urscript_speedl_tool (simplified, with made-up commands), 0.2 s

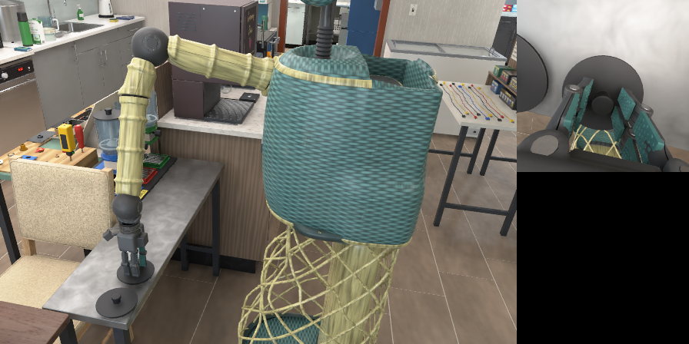R -361 920 1062, 1 100 0, 19 0 98, 40. Base. Camera 952, 2 46 89, 100 -4 0

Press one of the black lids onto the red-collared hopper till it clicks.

speedl(in_tool([0.001, 0.001, 0.004, 0.00, 0.00, 0.00]), a=5)
rq_move(186)
set_base([0.000, 0.000, 0.00])
